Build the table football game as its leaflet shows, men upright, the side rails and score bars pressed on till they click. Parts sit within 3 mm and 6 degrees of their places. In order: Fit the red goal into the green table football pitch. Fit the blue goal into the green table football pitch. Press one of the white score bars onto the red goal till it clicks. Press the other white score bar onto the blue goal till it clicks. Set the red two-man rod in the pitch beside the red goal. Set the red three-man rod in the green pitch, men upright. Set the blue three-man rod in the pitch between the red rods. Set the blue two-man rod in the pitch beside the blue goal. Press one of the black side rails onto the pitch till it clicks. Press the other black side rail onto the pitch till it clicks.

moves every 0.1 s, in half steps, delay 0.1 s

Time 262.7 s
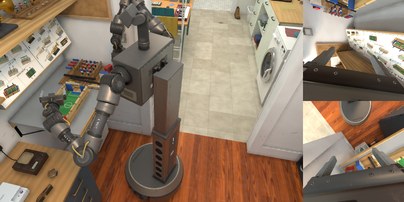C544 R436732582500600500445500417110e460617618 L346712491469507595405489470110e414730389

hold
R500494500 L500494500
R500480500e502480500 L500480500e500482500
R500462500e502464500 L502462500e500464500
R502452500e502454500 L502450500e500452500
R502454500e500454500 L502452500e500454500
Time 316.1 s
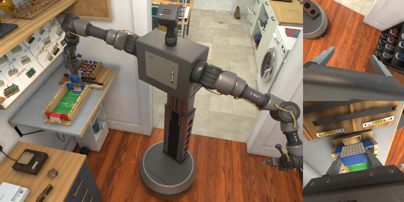C544 R348751574497598478599499483069e377638554 L678797414512590542599491490110e653691423

hold
R502498500500500500500
hold
hold
R500498500500502492500
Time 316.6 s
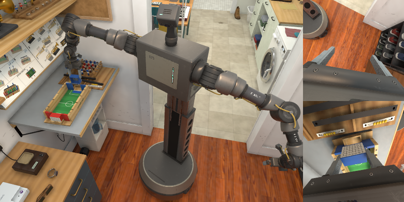C544 R348751574496598479598500483069e377638554 L678797414512590542599491490110e653691423

R500496498497502485500
R499498496496500483500
R499502498496500483500
R500508502
R498512501
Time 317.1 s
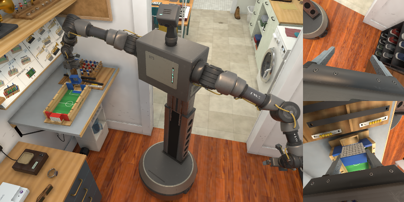C544 R347751573508597477598487482069e377640557 L678797414512590542599491490110e653691423

R493512503
R489508502
R494506501501500504500
R500508500502500509500
R504510499502500511500
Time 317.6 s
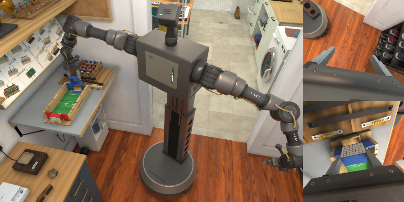C544 R346754574507597477598489482069e377643559 L678797414512590542599491490110e653691423

R504514499502500511500
R507518497504500511500
R505524497507500512500
R505530497508500508500
R501536496510500502500
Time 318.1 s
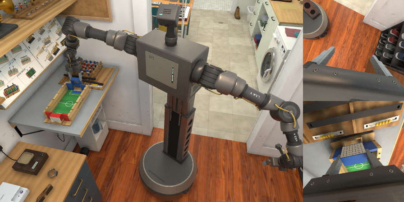C544 R347759573497598480598499482069e376643555 L678797414512590542599491490110e653691423

R500536498
R500532498
R501528504494500501500
R501522506489500502500
R503514507491500502500
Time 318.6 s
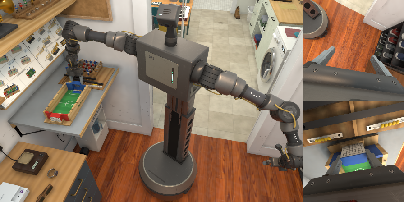C544 R348767573497598482598500482069e375649554 L678797414512590542599491490110e653691423

R501508502
hold
R500502500
hold
hold
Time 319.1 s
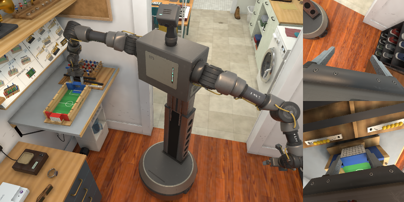C544 R348769573496598479598500482069e375651558 L678797414512590542599491490110e653691423

hold
R500500500500500500510
hold
hold
hold
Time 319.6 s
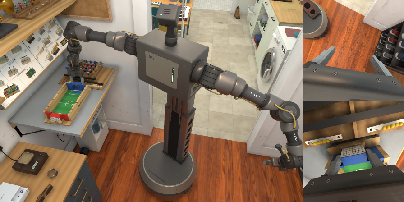C544 R348769573496598479598500482080e375651558 L678797414512590542599491490110e653691423

hold
hold
R502474500500498500500
R504450501501496502460
R510438500504486507460
R518444502507476512460
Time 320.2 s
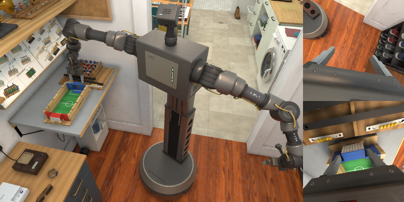C544 R348763574495598480599501484079e376647556 L678797414512590542599491490110e653691423

R522454501511468515460
R526466504512466517460
R528476505513466515474
R532482505511466515500
R536486504513464513500
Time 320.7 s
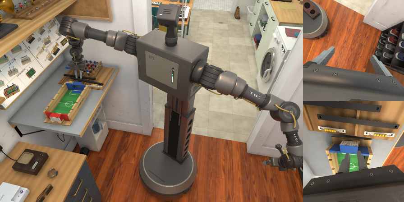C544 R354753574487598487598515512022e376639545 L678797414512590542599491490110e653691423

R540488503513466513500
R540492503514466511500
R540494503514466511500
R540498503514466511500
R540500503514466510500
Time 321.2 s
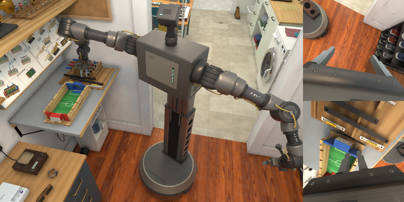C544 R364750575478597493587522543022e376637539 L678797414512590542599491490110e653691423

R540500505516464510500
R540500503516464510500
R540500503517464508500
R542502504517466508500
R540506505517466508500
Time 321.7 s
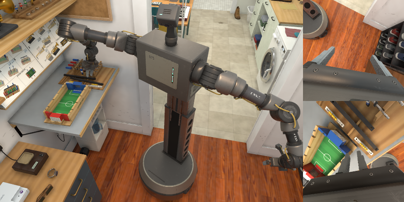C544 R375750576472596499567521571022e376639539 L678797414512590542599491490110e653691423

R540512505517466508500
R535520506517466506500
R532526505517466506500
R523532506519466507500
R513538505519466507500
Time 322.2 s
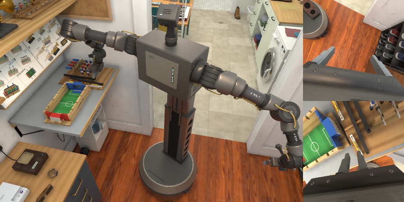C544 R384755578465594504542512590022e375643548 L678797414512590542599491490110e653691423

R503546507519466507500
R494552507519468507500
R486552505511480505500
R485546505506490501500
R489530504
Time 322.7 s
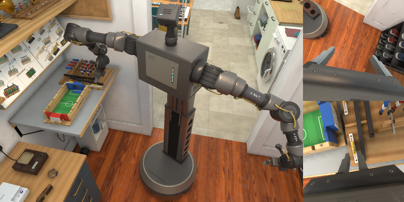C544 R383767579459591507519501598022e375654557 L678797414512590542599491490110e653691423

R496512501
R498502500
hold
hold
hold
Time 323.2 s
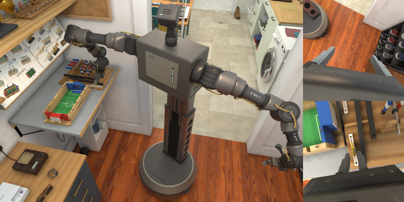C544 R382770579459591508518500598022e375656557 L678797414512590542599491490110e653691423

R491518502
R483536502
R479544503e498526508
R481540504
R487528503
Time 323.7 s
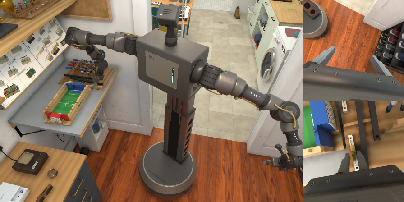C544 R379776580459591507518500598022e374660557 L678797414512590542599491490110e653691423

R496514501
R500504500
hold
hold
R500500500500500500478
hold
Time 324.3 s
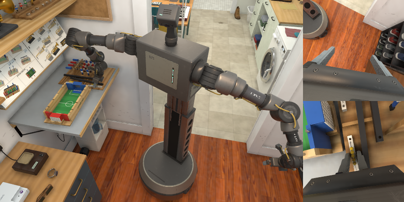C544 R378779580459591508518500598022e375662558 L678797414512590542599491490110e653691423

hold
hold
hold
hold
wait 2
R500476500
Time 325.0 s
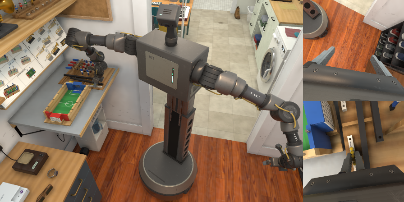C544 R378779580459591508518500598013e375662558 L678797414512590542599491490110e653691423

R498448500
R496418491
R491402479
R476410453
R462432427
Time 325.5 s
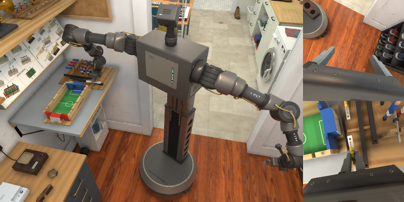C544 R377765579459591508518500598013e374651550 L678797414512590542599491490110e653691423

R452462408
R444484398
R445498394e529494351
R445500393
R447498395
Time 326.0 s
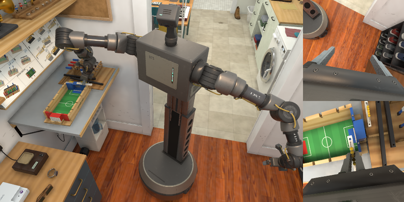C544 R365756556459591508518500598013e378642515 L678797414512590542599491490110e653691423

R446498397e553516371
R445498394e560528377
R445500394e567538382
R445500394e564534404
R446500397e560534420
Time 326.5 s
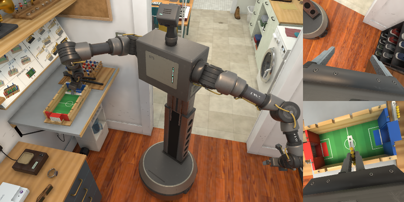C544 R351755530459591508518500598013e392646482 L678797414512590542599491490110e653691423

R446500397e552526438
R446500397
R446500399e530522468
R450506406e527530472
R464516428e514534483
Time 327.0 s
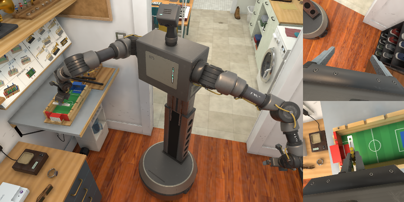C544 R338755503459591508518499598013e404653468 L678797414512590542599491490110e653691423

R478522456e504530493
R488518481
R495510495
hold
hold
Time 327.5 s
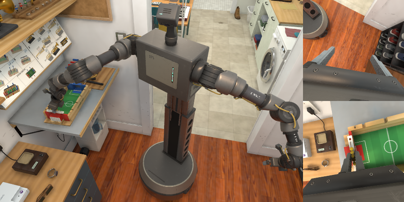C544 R332759492459591508518500598013e406659465 L678797414512590542599491490110e653691422

hold
hold
R500500502
R499502504
R500504502500500502500
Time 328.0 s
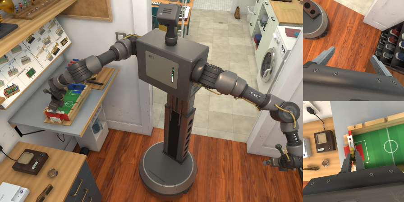C544 R332759492459591508518500598013e406659465 L678797414512590542599491490110e653691422

R500506500
R502506500
R500508500
R500510500
R500512500
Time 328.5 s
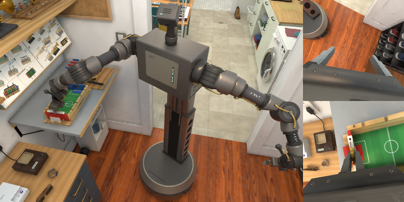C544 R332761492458590508518500598013e406660465 L678797414512590542599491490110e653691422

hold
hold
hold
R498510501500500498500
R498520501499500498500e495522503
R498526501499500496500e495528505
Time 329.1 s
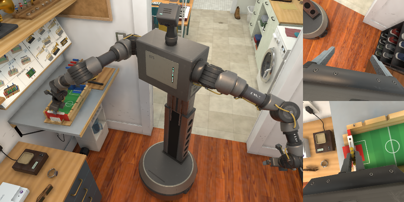C544 R332762492458590508518500598013e406662465 L678797414512590542599491490110e653691422

R496532501e498536501
R496534501
R496530501
R498520501
R500508502500500498500
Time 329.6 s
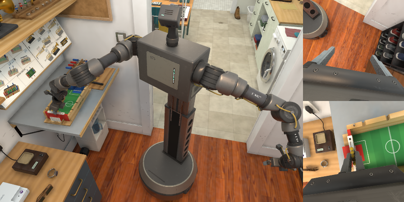C544 R332763492458590508518500598013e406665465 L679798414512590542599492490110e654691423

R500502500500500500500
R502498500
R502496500
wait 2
R502498500
R502500500500500500511
hold
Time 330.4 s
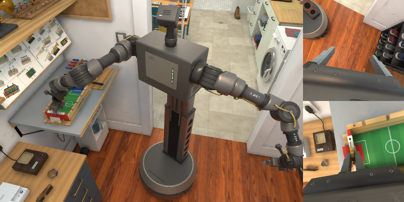C544 R332763492458590508518500598013e407664464 L678797414512590542599491490110e654691423

hold
R500500500
hold
hold
R499476504
R499450512
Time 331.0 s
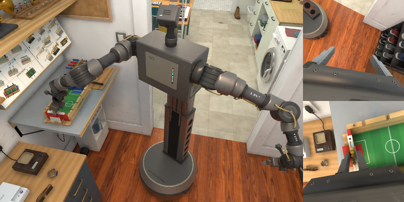C544 R332763492458590508518500598024e407664464 L678797414512590542599491490110e654691423

R501438541496500499500
R503446573491502496500
R503466599488502497500
R500484611488502497500
R500498615492500500500
